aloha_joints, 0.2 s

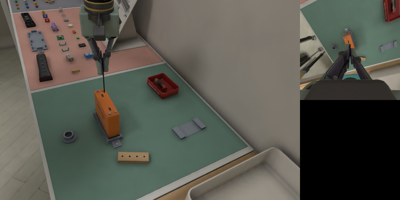R joints -64 112 74 110 65 97 60, 655 33 208, 1 1 -100, 94 -34 0, 2. Torso joints 599. Base. Camera 499 -463 551, 40 63 -66, 88 -47 9
[-1.120, 1.954, 1.298, 1.912, 1.128, 1.686, 1.047, 0.01, 0.599, 0.000, 0.000, 0.000]

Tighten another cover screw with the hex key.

[-1.092, 1.966, 1.295, 1.928, 1.111, 1.681, 0.525, 0.00, 0.599, 0.000, 0.000, 0.000]
